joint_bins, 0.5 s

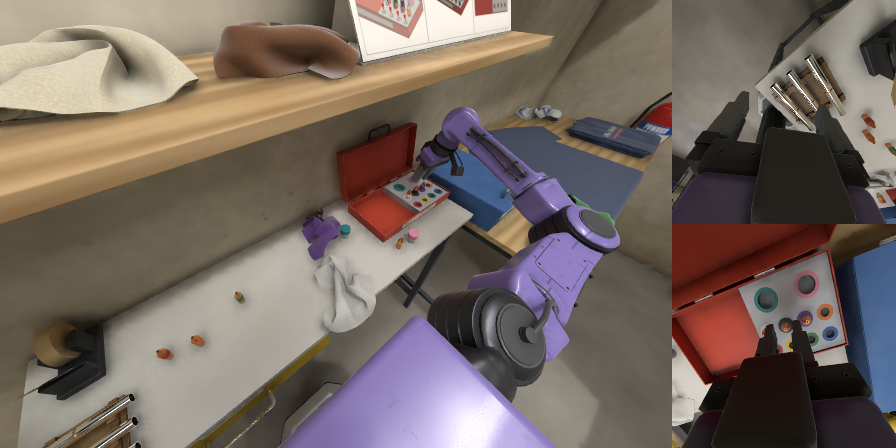R joints 115 100 77 87 -63 -100 27, 427 -653 102, 30 -5 -95, -17 -99 0, 24. L joints 136 105 63 136 39 144 -162, 319 380 121, -1 0 -100, 64 -77 0, 94. Torso joints 669. Base. Head -38 48. Camera 112 -49 553, 53 -41 -74, -62 -79 0

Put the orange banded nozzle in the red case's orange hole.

115 138 145 172 133 117 157 98 128 128 128 128 128 128 128 255 128 128 128 128 128 128
